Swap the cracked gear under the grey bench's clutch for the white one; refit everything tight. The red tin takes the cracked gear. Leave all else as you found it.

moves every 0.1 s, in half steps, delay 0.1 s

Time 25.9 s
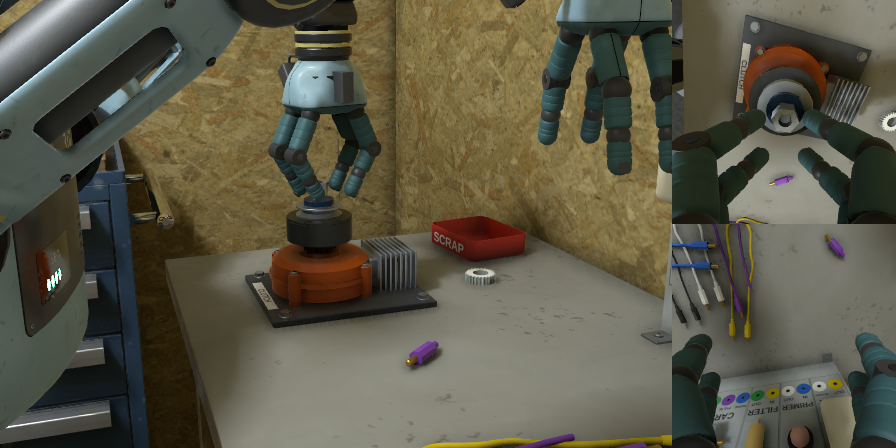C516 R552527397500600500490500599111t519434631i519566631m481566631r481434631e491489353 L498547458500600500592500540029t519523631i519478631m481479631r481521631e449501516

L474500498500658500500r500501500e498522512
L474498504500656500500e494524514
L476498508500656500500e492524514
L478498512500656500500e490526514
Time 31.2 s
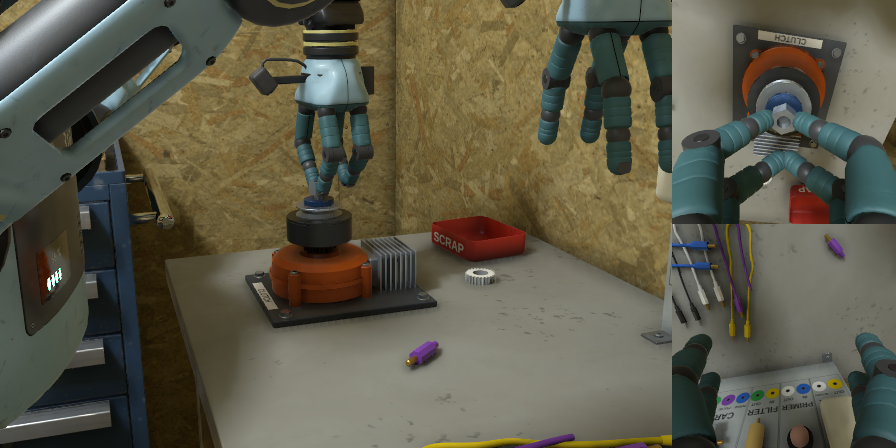C516 R552527398500600500490500599111t519434631i519566631m481566631r481434631e491489353 L500547464500600500458500591011t518513629i519486630m481496626r481505626e445498516

hold
L500498496500502500500t501480490i499533480m500524483r500476483
L500498494500510500500t500499500i500499500m500501500r500501500
L500498488500550500500t500502500i500498500m500498500r500502500
L502498482500596500500t500503500i500496500m500496500r500504500e514500496
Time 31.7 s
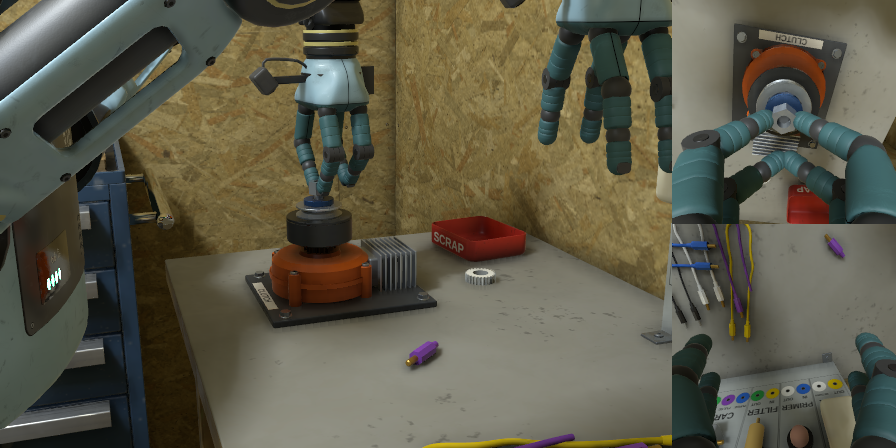C516 R552527398500600500490500599111t519434631i519566631m481566631r481434631e491489353 L500547464500600500458500591013t518515629i519485630m481495627r481506627e445498516

L500498476500634500500t500503500i500496500m500496500r500503500e520504496
L498498474500650500500e520504496
L492498474500654500500e518510500
L486498476500656500500t499501499e516512500
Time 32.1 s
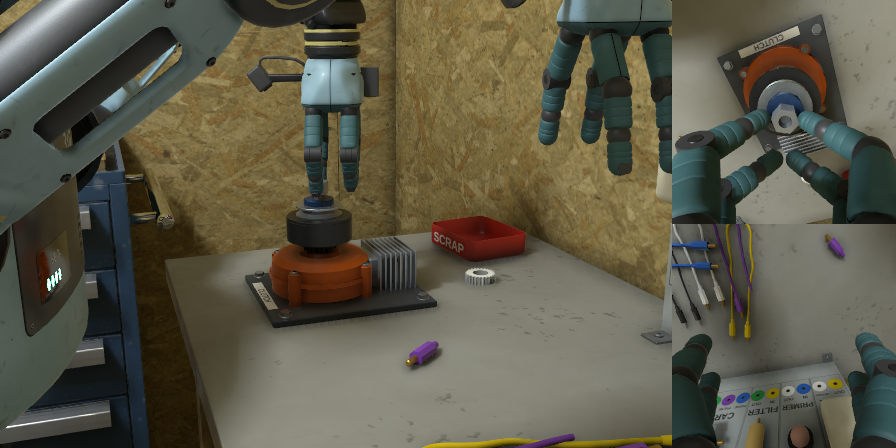C516 R552527397500600500490500599111t519434631i519566631m481566631r481434631e491489353 L500547461500600500518500598022t518519630i519481631m481491627r481510627e447499516

L482500478500656500500e512514504
L478500482500656500500t500500501i500499500m500493502r500506502e508516506
L476500488498656500500t501501502m500491503r500509503e504518508
L474498494498656500500t501502501i500498500m500490503r500509503e500520510
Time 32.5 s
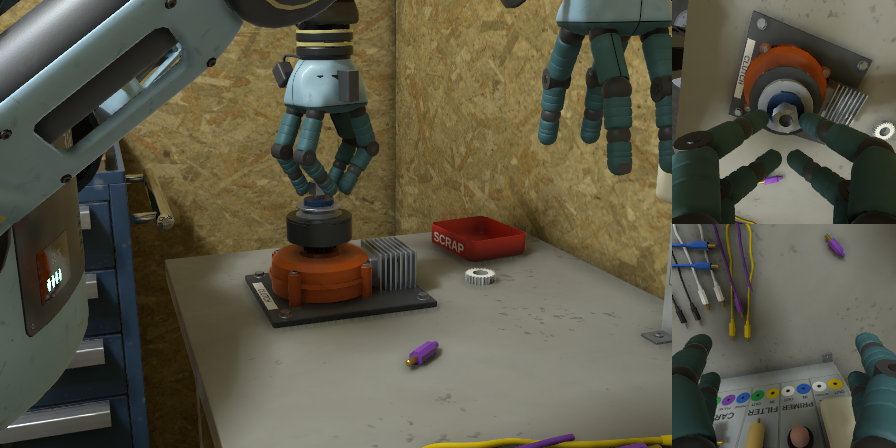C516 R552527397500600500490500599111t519434631i519566631m481566631r481434631e491489353 L498547458500600500587500550023t517520629i519480631m481490627r481511627e449501516

L474498498500658500500e496522512
L474498504500658500500t500501500m500495501r500504501e496524512
L476500508500658500500m500497501r500503501e494524512
L480498514500656500500t500501501e490526514
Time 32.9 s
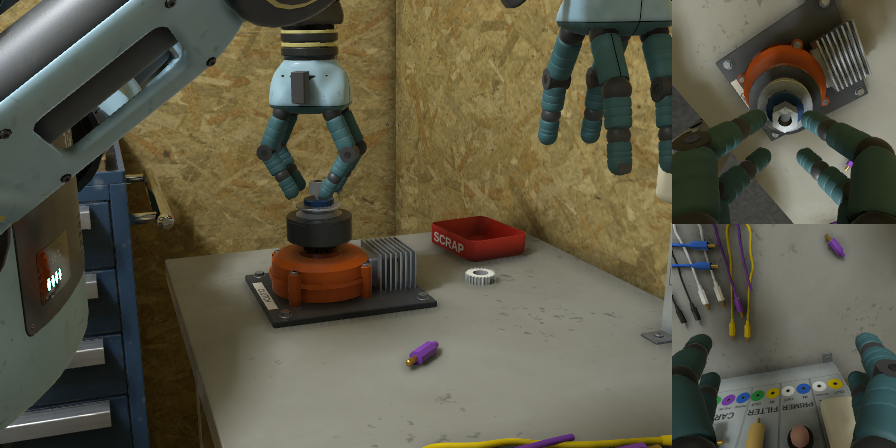C516 R552527397500600500490500599111t519434631i519566631m481566631r481434631e491489353 L494547458500600500594500465027t518521630i519478631m481481630r481519630e449504518

L482500518500656500500e490526514
L486498520500656500500m500499500e490528514
L492500522500656500500r500501500e490524512
L498500522500658500500e492522510
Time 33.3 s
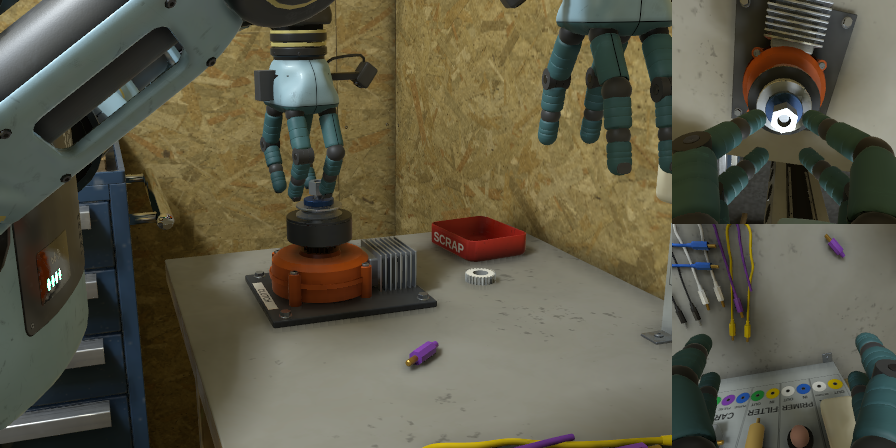C516 R552527397500600500490500599111t519434631i519566631m481566631r481434631e491489353 L492547461500600500534500406028t518522631i519478631m481479631r481521631e447509520

L504498522500658500500e494518508
L508498520500658500500e498516506
L512498516500656500500e506514502
L516500514500656500500e508512502
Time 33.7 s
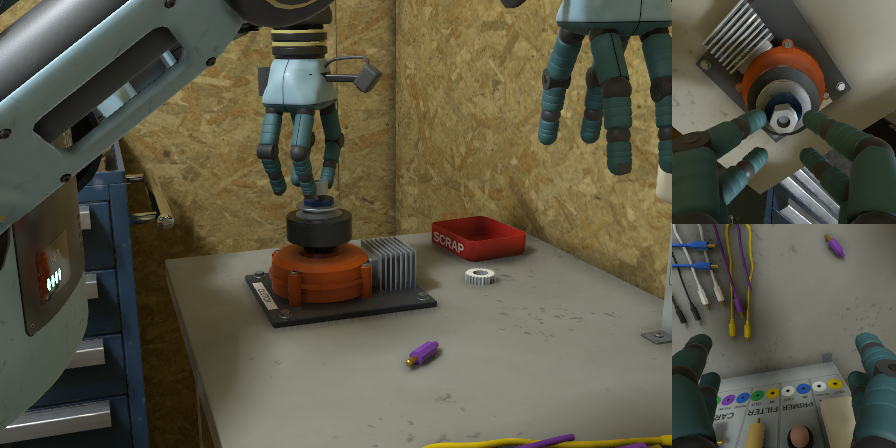C516 R552527397500600500490500599111t519434631i519566631m481566631r481434631e491489353 L492547465500600500450500414028t518522631i519478631m481478631r481522631e446512522

L520500510500656498500e512508498
L520500506500650498500
L514498502500610498500
hold
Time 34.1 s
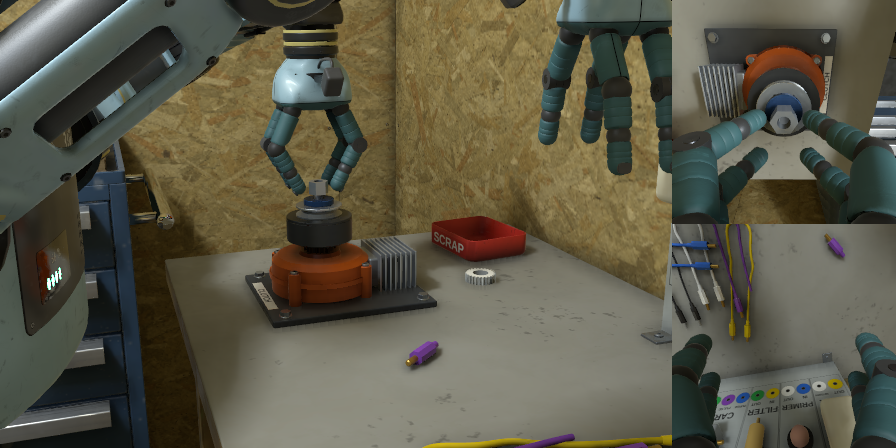C516 R552527397500600500490500599111t519434631i519566631m481566631r481434631e491489353 L495547467500600499402500482028t518522631i519478631m481478631r481522631e447514522

L502498498502524500500
hold
hold
hold
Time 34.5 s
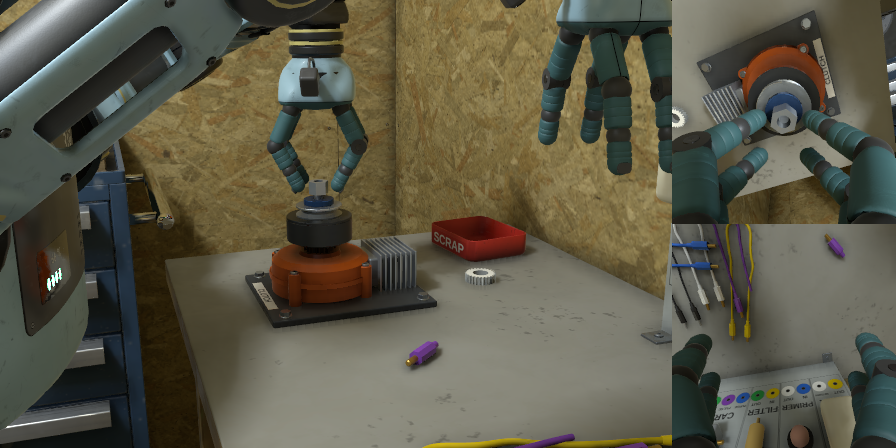C516 R552527397500600500490500599111t519434631i519566631m481566631r481434631e491489353 L496547467500600500400500509028t518522631i519478631m481478631r481522631e448514522

L500498498500516500500t500494500i500504500m500504500r500495500
L502498498500532500500
L504498496500530500500m500504500
L500500496500512500500t500496499i500504500m500504500r500495500
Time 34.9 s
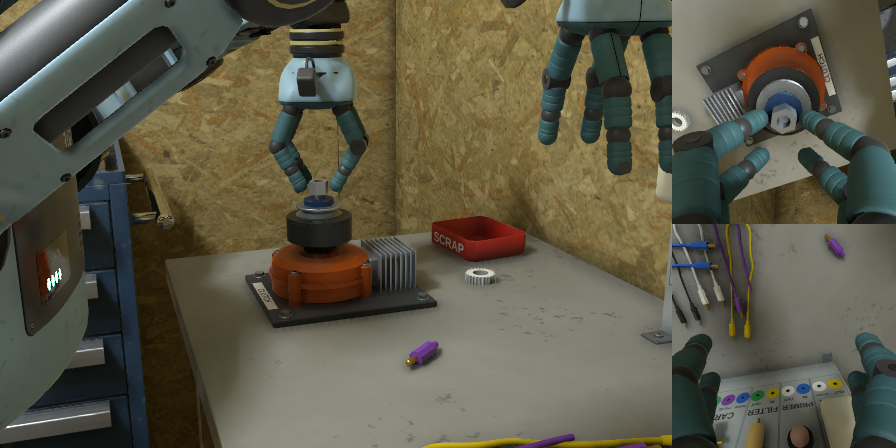C516 R552527397500600500490500599111t519434631i519566631m481566631r481434631e491489353 L497547467500600500401500516022t518518631i519480631m481480631r481519631e448514522

L492500496500462500500i500504500m500504500
L484498498500414500500t500499500
L478498496500378500500t501489496i500514494m500515494r500485494e484492502
L476498492500362500500t501476488i500533481m500532481r500468480
